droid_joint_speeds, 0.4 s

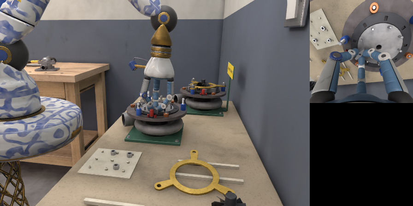R joints -30 26 -19 109 8 51 -37, 462 96 104, -7 -6 -100, 71 69 -9, 8, tips 0 -15 146, 9 5 145, -8 5 145. Torso joints 522. Base. Camera 580 -574 317, -17 94 -28, 98 18 1

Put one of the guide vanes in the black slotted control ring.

[0.00, 0.00, 0.00, 0.00, 0.00, 0.00, 0.00, 0.93, 0.000, -0.030, 0.014, 0.006, 0.017, 0.006, -0.006, 0.017, 0.006, 0.000, 0.000, 0.000, 0.000]
